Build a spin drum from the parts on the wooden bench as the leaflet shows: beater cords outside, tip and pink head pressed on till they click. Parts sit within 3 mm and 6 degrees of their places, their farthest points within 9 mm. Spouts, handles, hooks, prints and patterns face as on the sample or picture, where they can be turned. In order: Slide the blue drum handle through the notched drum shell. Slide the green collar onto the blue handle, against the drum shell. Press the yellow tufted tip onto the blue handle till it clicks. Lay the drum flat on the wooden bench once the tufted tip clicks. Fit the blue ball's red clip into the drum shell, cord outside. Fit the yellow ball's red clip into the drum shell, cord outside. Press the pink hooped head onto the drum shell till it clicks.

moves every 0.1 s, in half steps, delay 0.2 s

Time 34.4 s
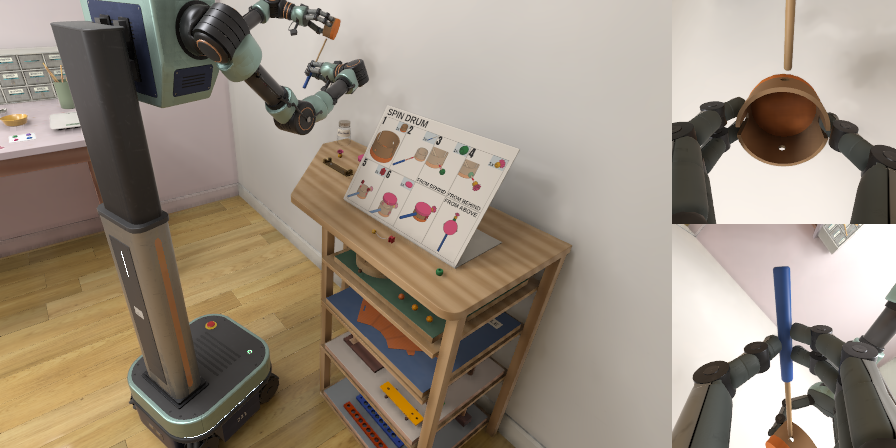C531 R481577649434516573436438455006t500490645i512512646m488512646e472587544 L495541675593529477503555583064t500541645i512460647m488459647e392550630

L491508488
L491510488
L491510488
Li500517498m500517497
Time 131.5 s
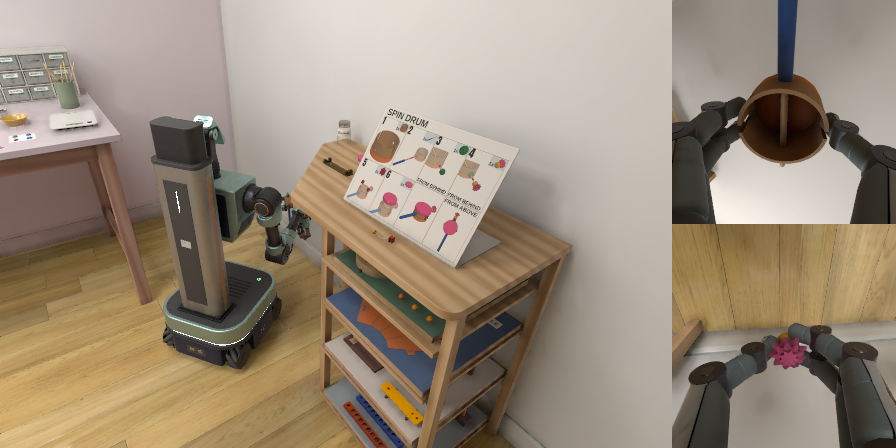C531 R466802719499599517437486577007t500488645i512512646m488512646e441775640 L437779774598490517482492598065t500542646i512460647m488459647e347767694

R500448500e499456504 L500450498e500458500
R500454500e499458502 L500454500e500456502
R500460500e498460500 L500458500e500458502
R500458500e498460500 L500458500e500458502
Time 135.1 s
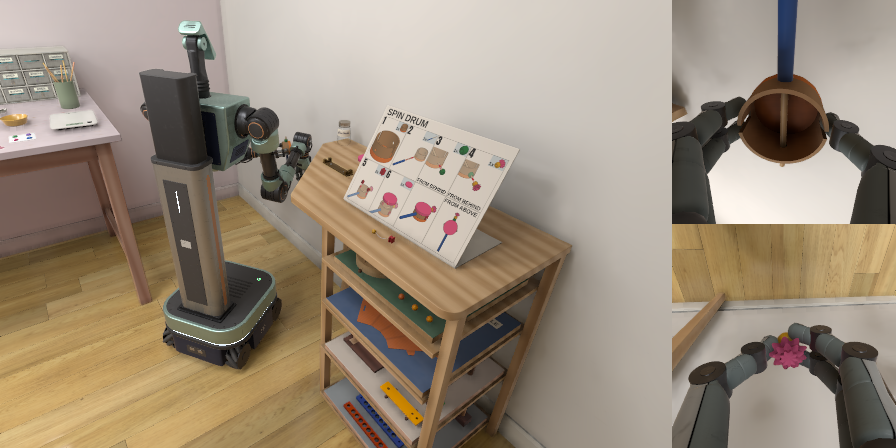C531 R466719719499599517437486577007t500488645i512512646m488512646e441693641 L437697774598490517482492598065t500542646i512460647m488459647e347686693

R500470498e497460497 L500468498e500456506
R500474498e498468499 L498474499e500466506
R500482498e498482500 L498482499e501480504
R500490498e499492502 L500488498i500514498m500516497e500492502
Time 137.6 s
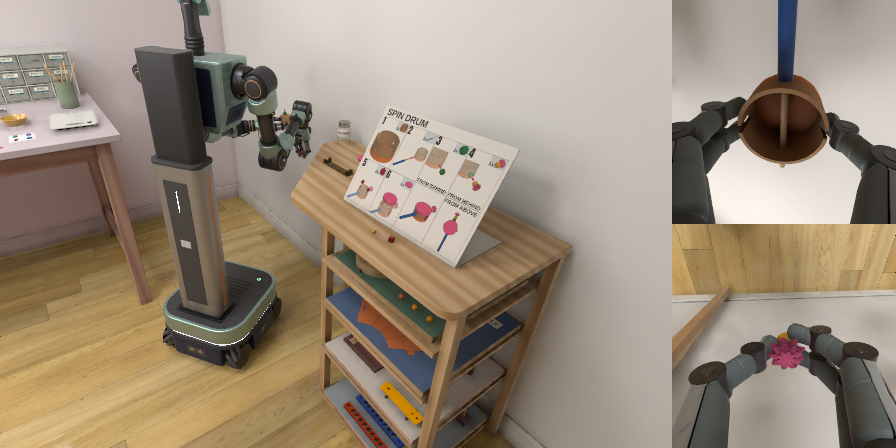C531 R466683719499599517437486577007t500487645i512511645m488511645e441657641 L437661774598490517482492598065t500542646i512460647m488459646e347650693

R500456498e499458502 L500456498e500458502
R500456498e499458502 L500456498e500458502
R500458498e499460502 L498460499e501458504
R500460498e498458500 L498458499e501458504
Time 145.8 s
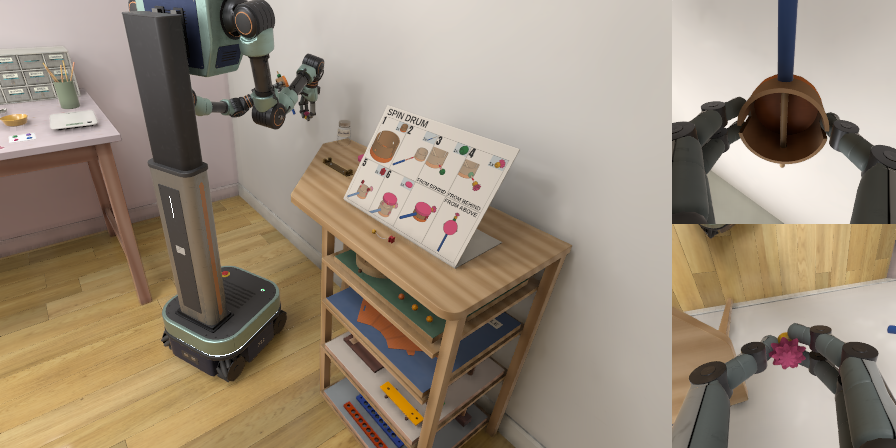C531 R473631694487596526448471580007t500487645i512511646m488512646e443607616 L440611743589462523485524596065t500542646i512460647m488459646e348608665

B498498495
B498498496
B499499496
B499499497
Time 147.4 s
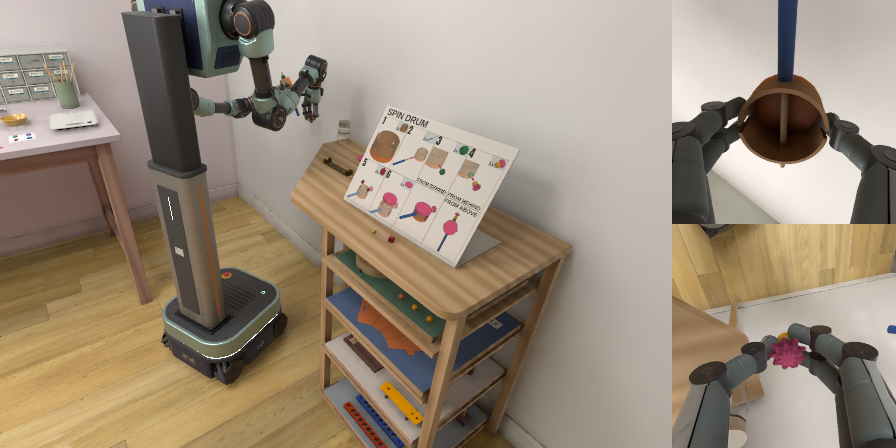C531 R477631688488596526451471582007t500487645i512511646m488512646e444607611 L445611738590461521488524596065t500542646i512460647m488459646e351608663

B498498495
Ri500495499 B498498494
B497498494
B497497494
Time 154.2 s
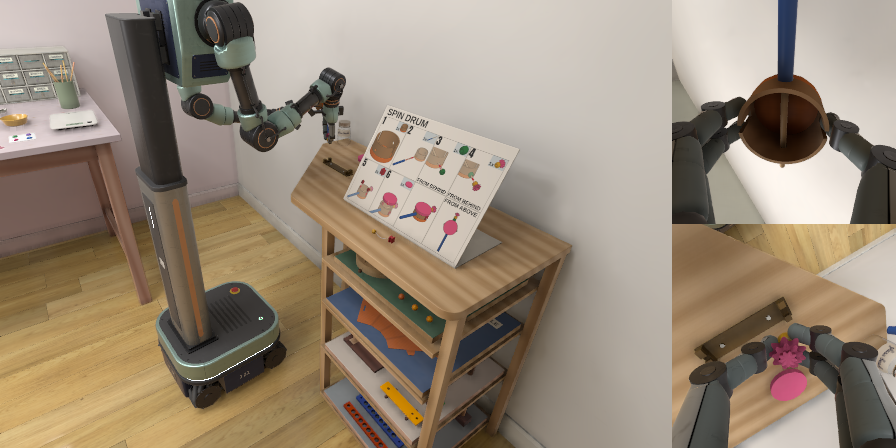C531 R498631624497596529480471594007t500488645i512511646m488512646e443607562 L485611681591461490521525595065t500542646i512460647m488459646e371608641

B497497494
B497497494
B497497494
B497498495
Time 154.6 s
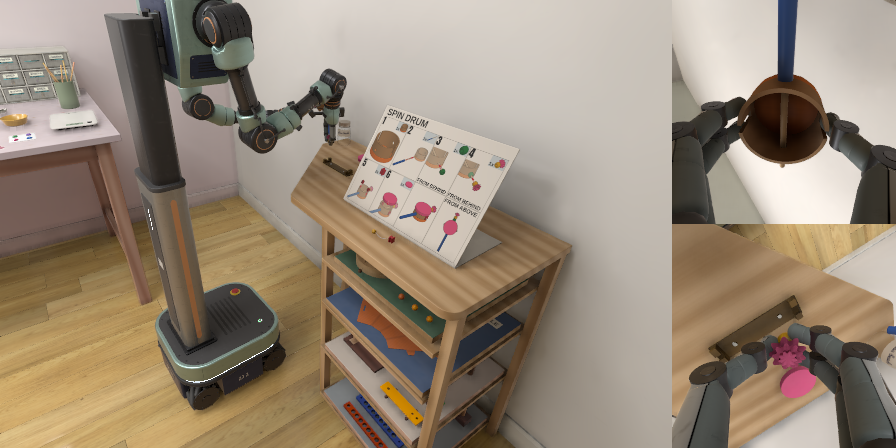C531 R499631620498596529482471594007t500488645i512511646m488512646e442607559 L487611677591461488523525594065t500542646i512460647m488459646e372608640

B498498495
B499499496
B499499497
L498498500 B499499497
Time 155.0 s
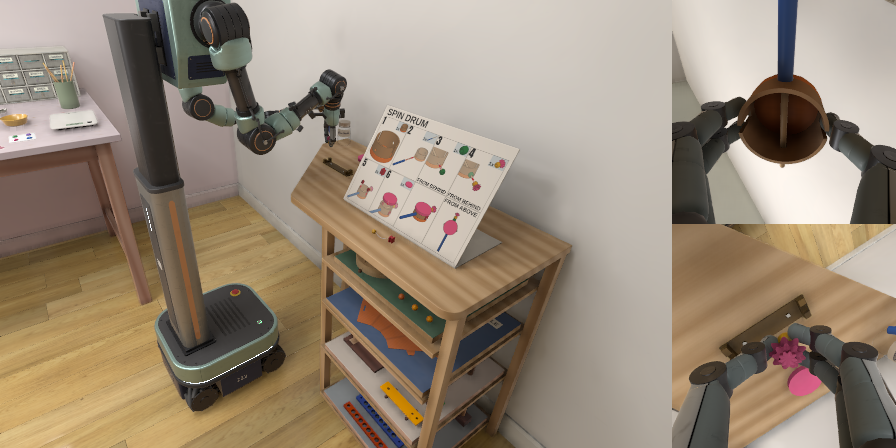C531 R500631616499596529483471594007t500488645i512511646m488512646e442607557 L488611674591461487524525594065t500542646i512460647m488459646e373608638

B499499497
hold
hold
hold
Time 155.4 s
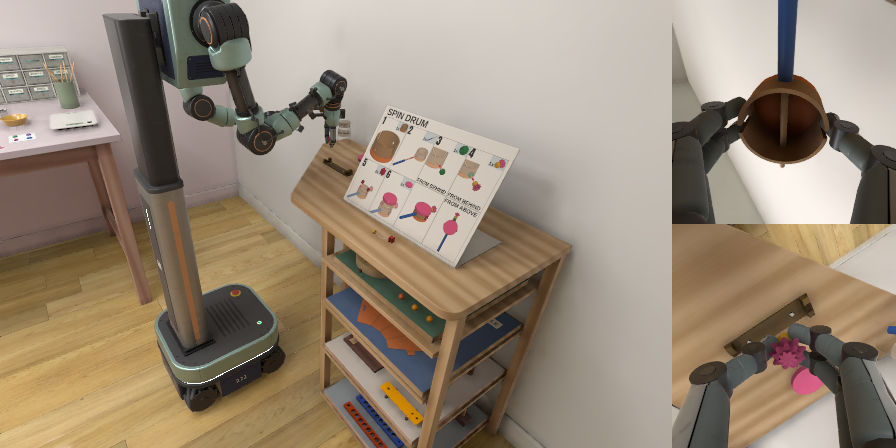C531 R500631615499596529484471594007t500488645i512511646m488512646e441607556 L488611673591461486525525594065t500542646i512460647m488459646e373608638

B499499499
hold
B499499499
B499499498
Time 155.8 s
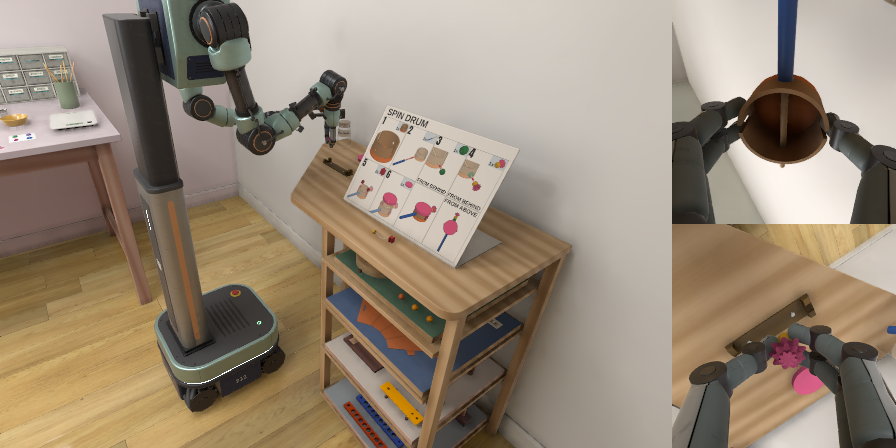C531 R500631615499596529484471595007t500488645i512511646m488512646e441607555 L489611673591461486525525594065t500542646i512460647m488459646e373608638

B499499497
B499499496
B498499496
B498498496
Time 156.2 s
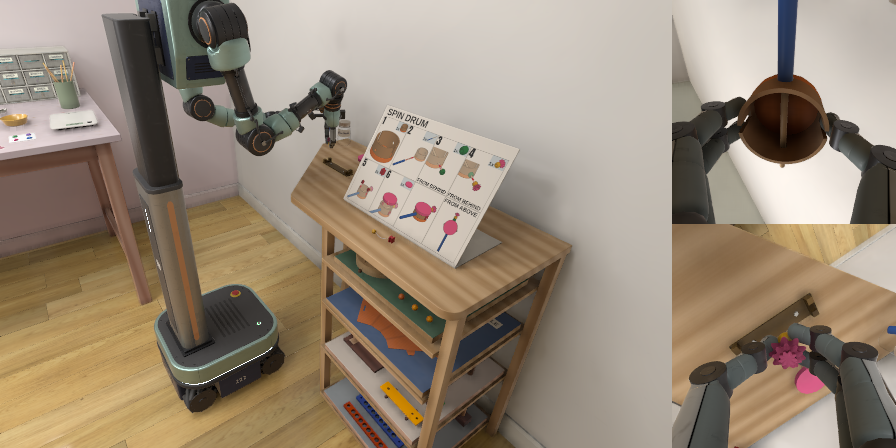C531 R500631613499596529485471595007t500488645i512511646m488512646e441607554 L489611671591461485526525594065t500542646i512460647m488459646e374608637

B498498495
B498497494
B497497494
B497497494
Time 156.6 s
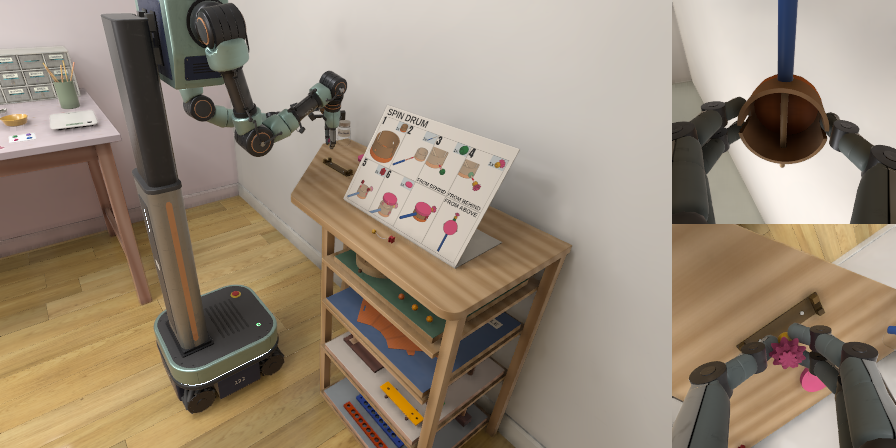C531 R500631610499596529486471595007t500488645i512511646m488512646e440607552 L490611668591461484527525593065t500542646i512460647m488459646e375608636

B497498493
B497497493
B497497493
B496497492
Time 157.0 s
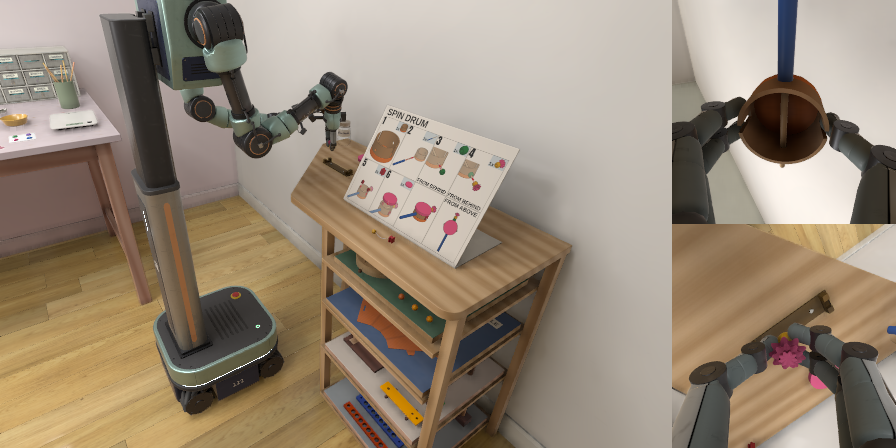C531 R501631606500596529488471595007t500488645i512511646m488512646e440607549 L492611664590461482529525593065t500542646i512460647m488459646e375608634

Ri500495499 B496497491
B496496491
B496496492
B496497492
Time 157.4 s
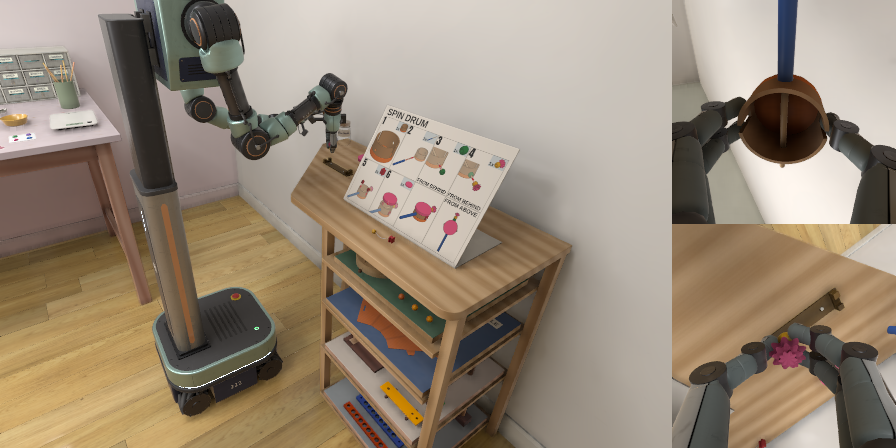C531 R501631600501596529491471595007t500488645i512512646m488512646e438607545 L494611659590461480531525592065t500542646i512460647m488459646e377608632

B496497491
B497496491
B497496491
B496496491
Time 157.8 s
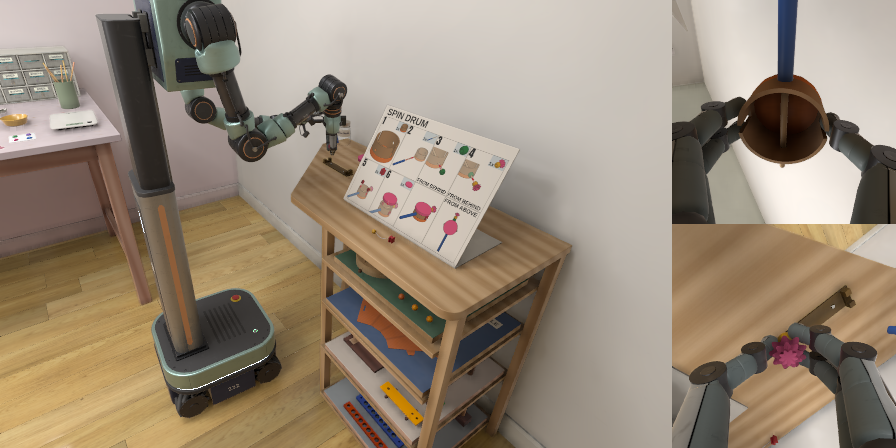C531 R501631595502596529493471596007t500488645i512512647m488512646e437607542 L495611654589461478534525591065t500542646i512460647m488459646e378608630

B496497491
B496497492
B496497492
B496496492
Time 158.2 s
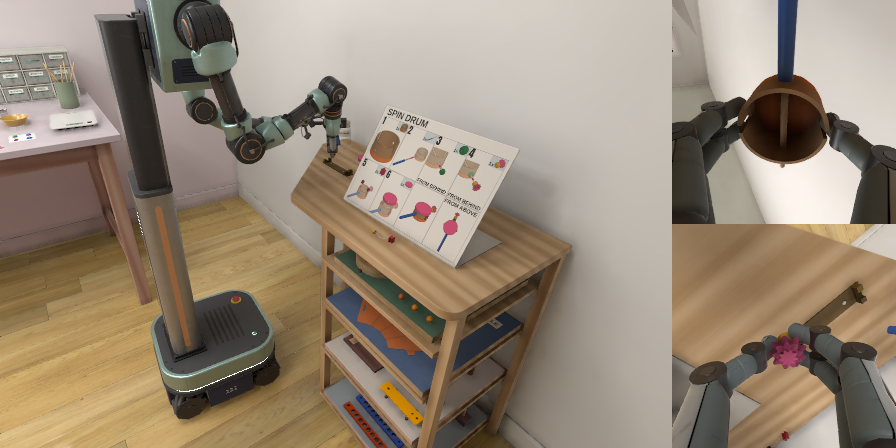C531 R501631590502596529496471596007t500488645i512512647m488512646e436607538 L497611649589461475536524590065t500542646i512460647m488459646e379608628

B497496492
B497497492
B497497492
B497497493
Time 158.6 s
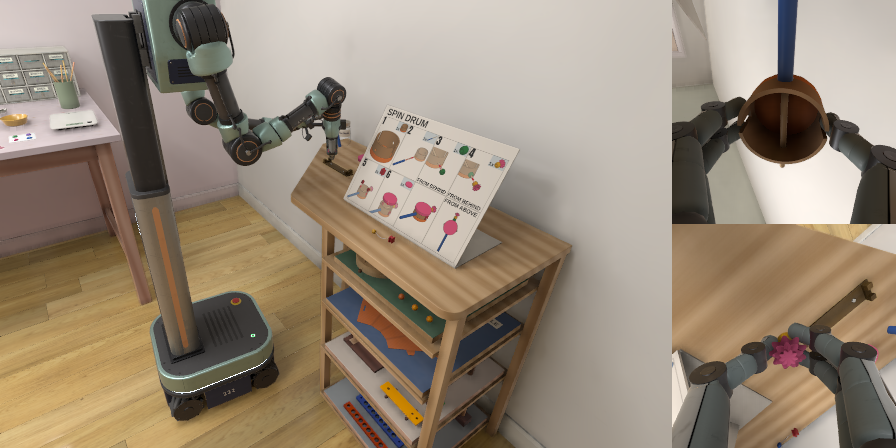C531 R501631584503596529498471596007t500488645i512512647m488512646e435607534 L499611644588461473538525589065t500542646i512460647m488459646e380608626

B497497493
B497498494
B497498495
B497498495
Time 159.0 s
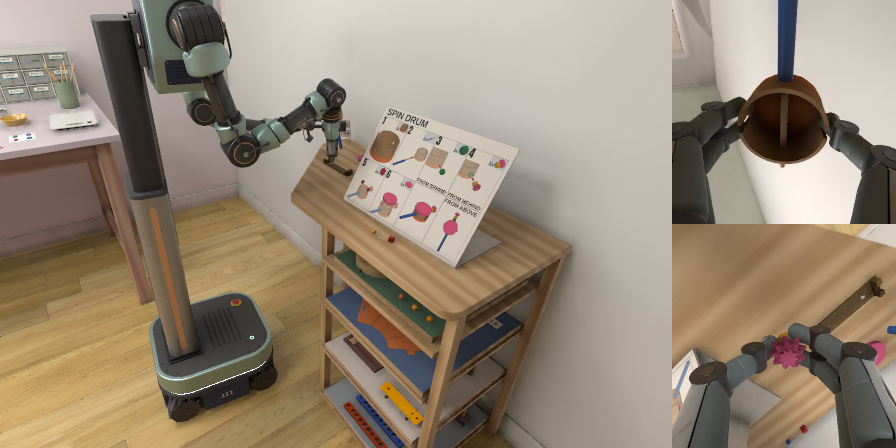C531 R501631580504596529500471596007t500488645i512512647m488512646e433607532 L500611639587461471540525588065t500542646i512460647m488459646e380608624

Ri500494497 B498498495
B499498496
B499498497
B498499497
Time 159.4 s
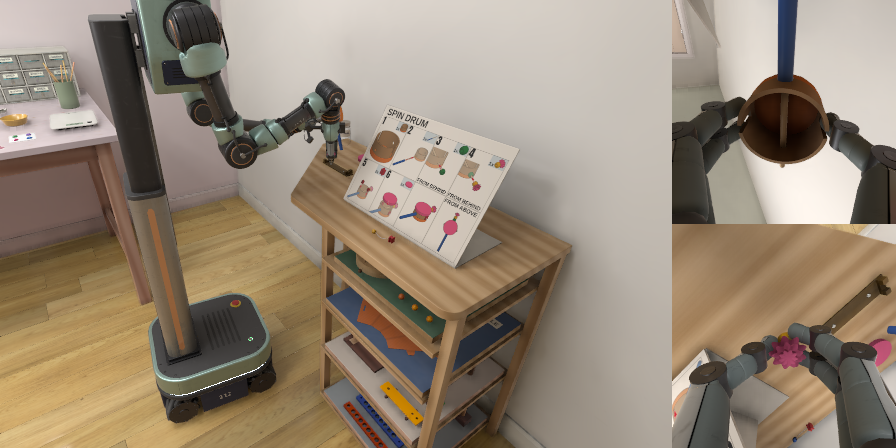C531 R501631577504596529502471596007t500488645i512511646m488512646e432607530 L500611636587461470541525588065t500542646i512460647m488459646e381608623

B499499497
hold
hold
B499500499
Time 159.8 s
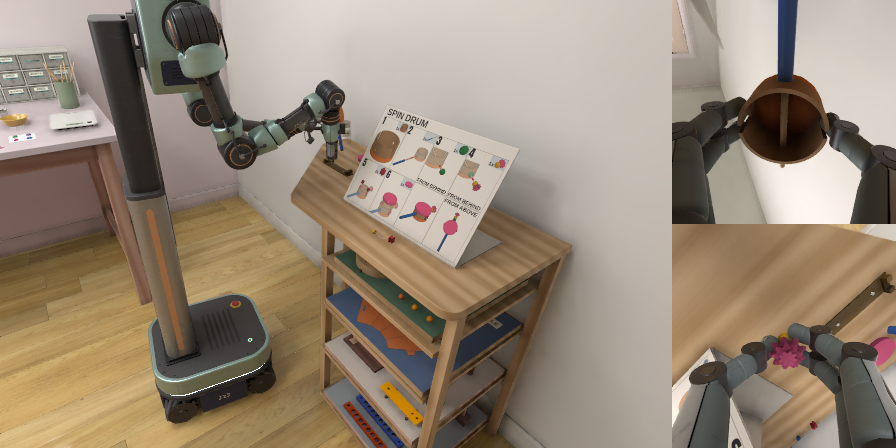C531 R501631576504596529502471596007t500488645i512511646m488512646e432607528 L501611635587461469542524587065t500542646i512460647m488459646e381608622

B497498493
B493494485
B492493483
B495496491
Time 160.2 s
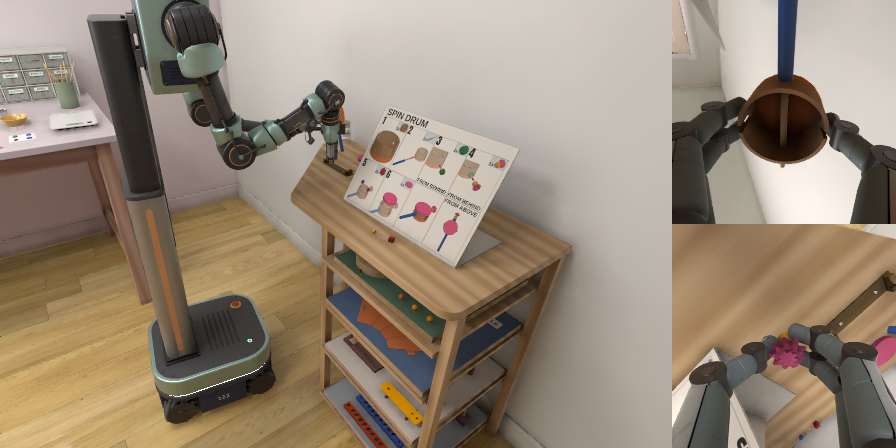C531 R501631574505596528504472596007t500488645i512511646m488512646e432607528 L501611633586461468543525587065t500542646i512460647m488459646e381608622

hold
hold
hold
hold
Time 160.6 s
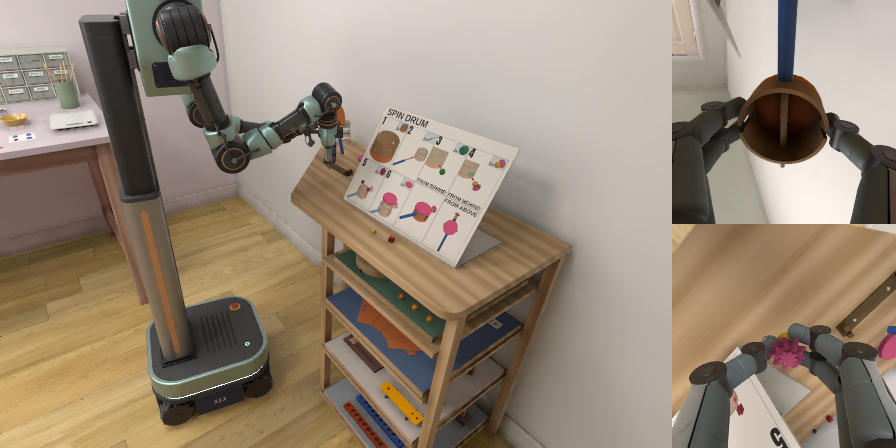C531 R500631567505596529506471596007t500488645i512511646m488512646e429607523 L502611626586461466545524586065t500542646i512460647m488459646e382608619

hold
Li500515497m500515498
hold
hold
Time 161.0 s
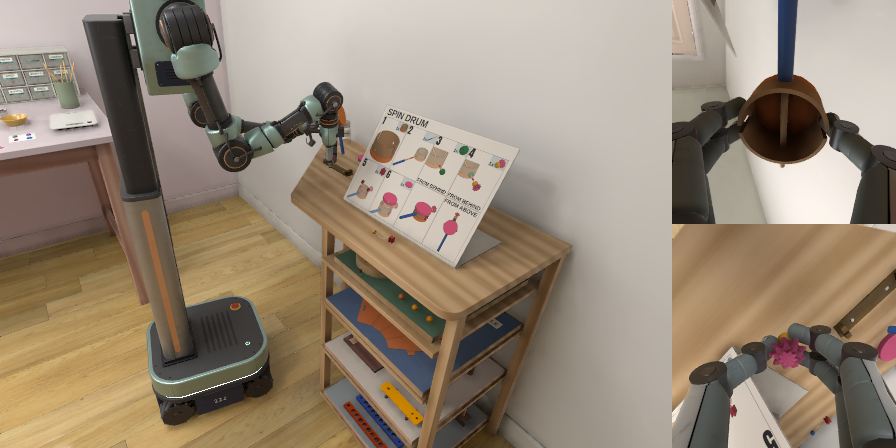C531 R500631568505596528506471596007t500488645i512511646m488512646e429607523 L502611627586461466545524586065t500542646i512460647m488459646e382608619

hold
hold
hold
hold
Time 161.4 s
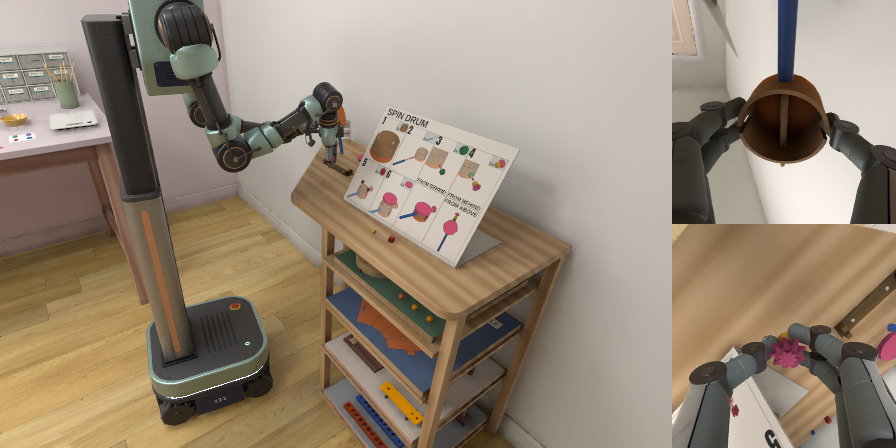C531 R500631568505596528506471596007t500488645i512511646m488512646e429607523 L502611627586461466545525586065t500542646i512460646m488459646e382608619

R504492507502504500500 L504496493508502500500
R514484521502508501500 L518496489521502501500
R529474534504510499500 L538490486535504502500
R544462543503510497500 L557482480546506501500
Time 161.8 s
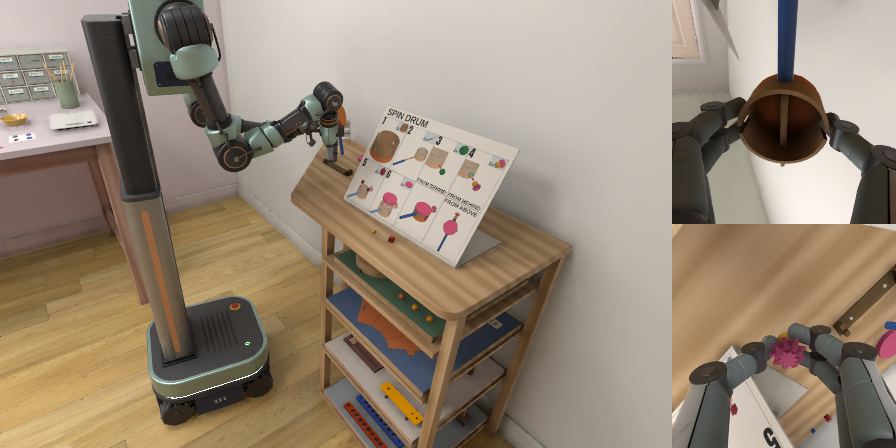C531 R501630570506596529509471595007t500488645i512511646m488512646e431606525 L504611626585464463546518587065t500542646i512460646m488459646e384608619

R561446545503506495500 L578472474549508498500
R571432544502504493500 L594474471548508501500
R577424543502504491500 L593500467535510510500
R579416542500504492500 L581532468523510519500
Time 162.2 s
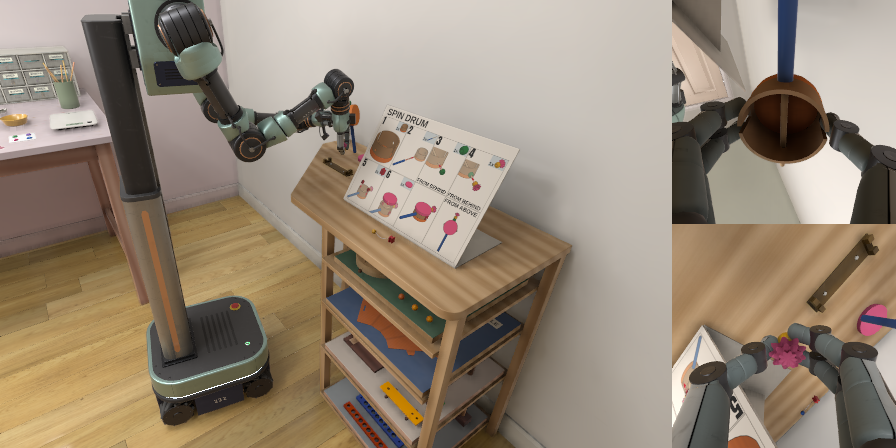C531 R514619580510595531513468594007t500488645i512511646m488512646e443600534 L520607621583479448550488586065t500542646i512460646m488459646e399603623

R576414541499506494500 L551550475512508522500
R571414546497510497500 L527550483505506519500
R561422555495520505500 L510544489503504514500
R551434564493530514500 L501534496
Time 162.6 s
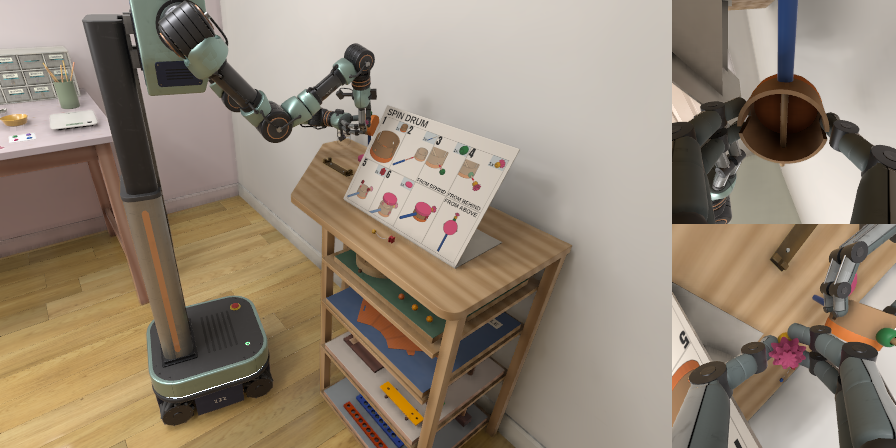C531 R532601589515595529516469594007t500488645i512511646m488512646e460586543 L533617615581496441558487580065t500542646i512460646m488459646e413594627

R528460569491540521500 L498526499
R498494568488546526500 L496518501
R483518556487540522500 L496510499
R480526536491528515500
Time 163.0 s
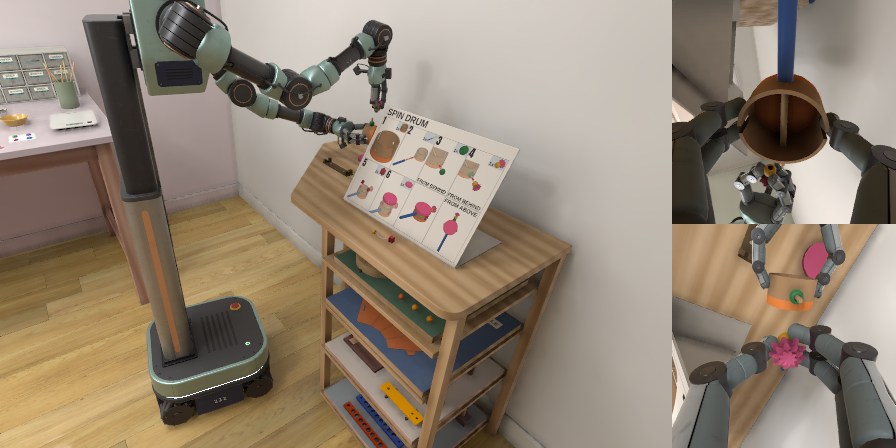C531 R538593604507598518546481587007t500488645i512511646m488512646e471565554 L534624614580499441559487580065t500542646i512460646m488459646e417591629

R486530518496516509500
R494530508
R498522500
hold
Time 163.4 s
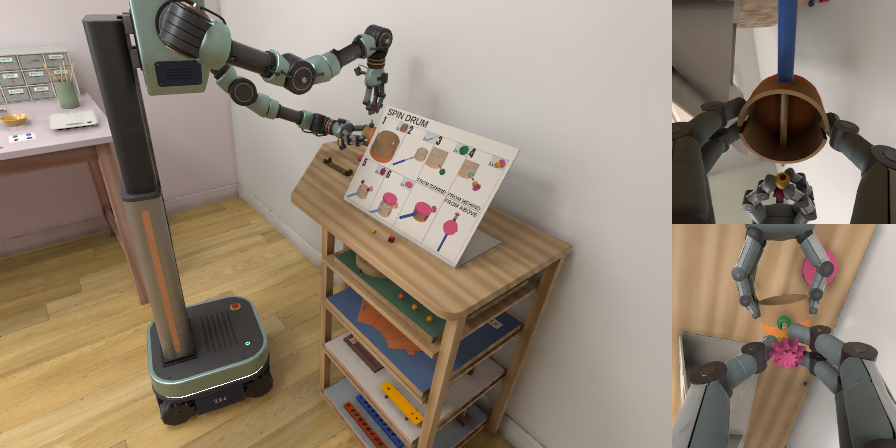C531 R536600610501599513559489580007t500488645i512511646m488512646e471560557 L534624614580499441559487580065t500542646i512460646m488459646e417590629

hold
hold
hold
hold
hold
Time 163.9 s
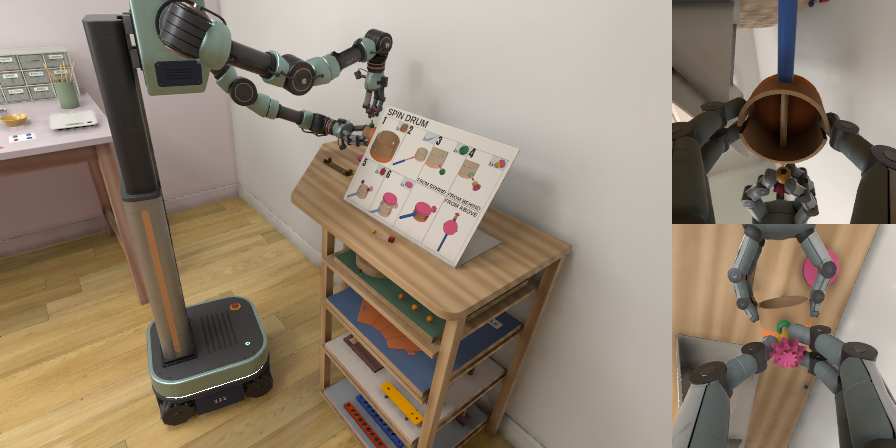C531 R536601610501599513559489580007t500488645i512511646m488512646e471561557 L534624614580499441559487580065t500542646i512460646m488459646e417590629

R497498497
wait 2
R497502497
R497508497502500500500
R497510497
R498510499
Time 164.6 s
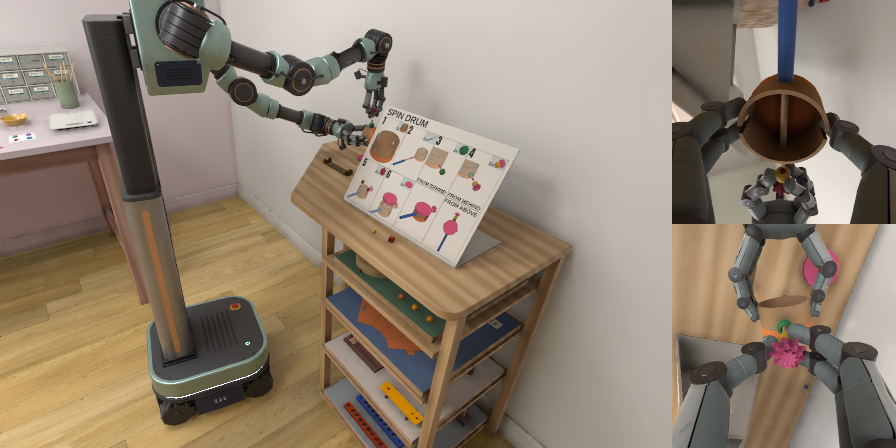C531 R536602609501599513559489580007t500488645i512511646m488512646e471562557 L534624614580499441559487580065t500542646i512460646m488459646e417590629

R498508499
R496508499
R496508501
R498508500
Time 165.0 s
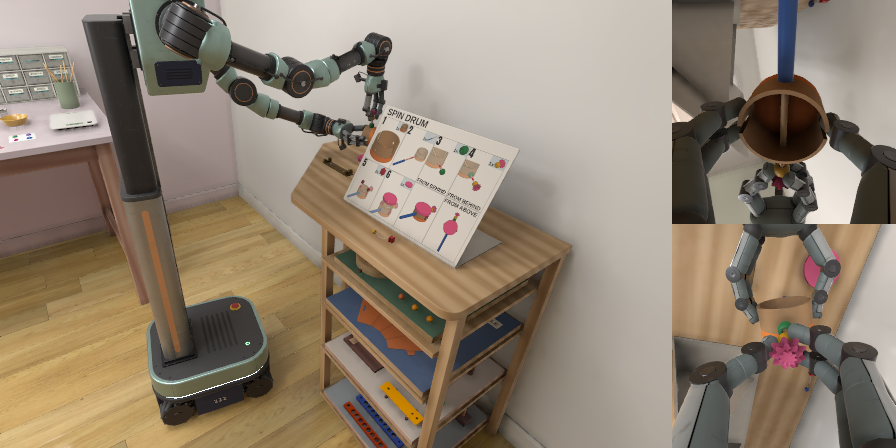C531 R536604609501599514559488580007t500488645i512511646m488512646e470563557 L534624614580499441559487580065t500542646i512460646m488459646e417590629

R498506499
hold
hold
Rt500512495i500492497m500491496
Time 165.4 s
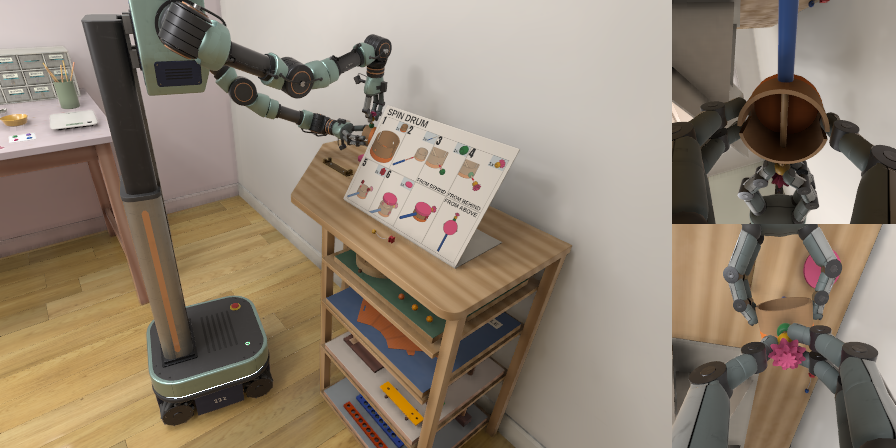C531 R536605609501599514559488580007t500487645i512511646m488512646e470563557 L534624614581499441559487580065t500542646i512460646m488459646e418590629

Rt500513494i500491497m500490496
R498506499m500489496
R498510499t500513494
R498512499
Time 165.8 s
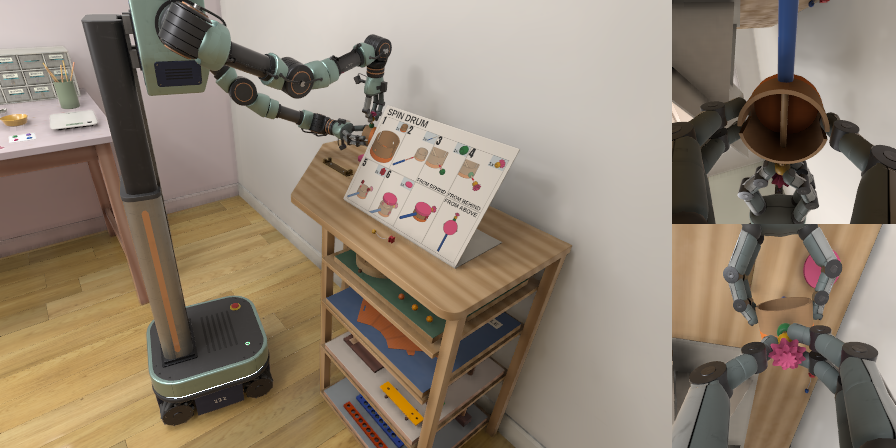C531 R536605609501599514559488580006t500488645i512511646m488511645e470563557 L534624614581499441559487580065t500542646i512460646m488459646e418590629

R496512499
R498512499
hold
R498508499
